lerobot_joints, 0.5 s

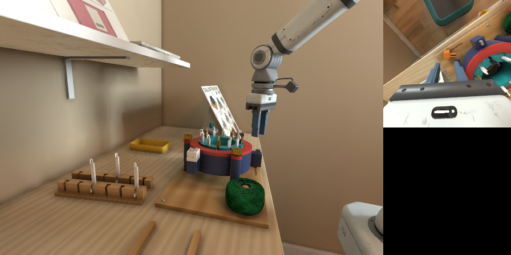R joints 29 4 123 0 53 -7, 392 -185 911, 0 0 -100, 37 93 0, 36. Torso joints 359. Base. Camera 362 482 1060, 36 -91 -22, -93 -37 3
{"j1.pos": 29.1, "j2.pos": 3.6, "j3.pos": 123.4, "j4.pos": 0.0, "j5.pos": 53.2, "j6.pos": -7.2, "grip.pos": 32, "t1.pos": 359.4, "forward.pos": 0.0, "left.pos": 0.0, "turn_left.pos": 0.0}

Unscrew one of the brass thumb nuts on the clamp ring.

{"j1.pos": 28.9, "j2.pos": 1.2, "j3.pos": 119.5, "j4.pos": 0.1, "j5.pos": 59.4, "j6.pos": 56.0, "grip.pos": 32, "t1.pos": 359.4, "forward.pos": 0.0, "left.pos": 0.0, "turn_left.pos": 0.0}
